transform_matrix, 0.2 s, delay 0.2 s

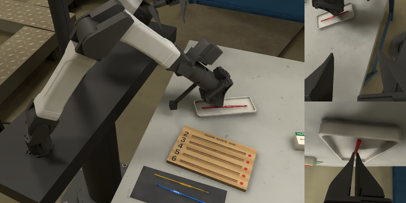R 450 89 22, 64 38 -66, -51 86 0, 3. L 229 205 196, 50 -43 -75, -84 -45 -30, 75. Camera 563 -657 738, -30 65 -70, 90 43 0
right matrix: -0.569 -0.511 0.644 0.450 -0.338 0.860 0.383 0.089 -0.749 0.000 -0.662 0.022; gripper: 0.003
left matrix: 0.208 -0.841 0.500 0.229 -0.786 -0.448 -0.426 0.205 0.582 -0.304 -0.754 0.196; gripper: 0.075

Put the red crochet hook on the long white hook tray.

right matrix: -0.570 -0.511 0.643 0.450 -0.339 0.860 0.382 0.088 -0.748 0.000 -0.663 0.020; gripper: 0.019
left matrix: 0.208 -0.840 0.500 0.229 -0.786 -0.448 -0.426 0.205 0.582 -0.304 -0.754 0.196
